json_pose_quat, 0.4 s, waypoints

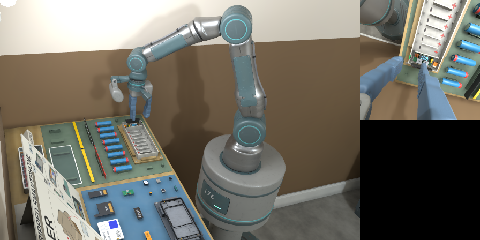R 304 -363 54, 0 0 -100, 93 -37 0, 40. Base. Camera 1198 658 958, -63 -55 -55, -71 69 13
{"arm": {"position": [0.304, -0.363, 0.054], "rotation": [0.000, 0.829, 0.560, 0.000], "gripper": 0.040}, "base": [0.000, 0.000, 0.000]}

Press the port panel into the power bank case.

{"arm": {"position": [0.303, -0.363, 0.040], "rotation": [0.000, 0.829, 0.559, 0.000]}}
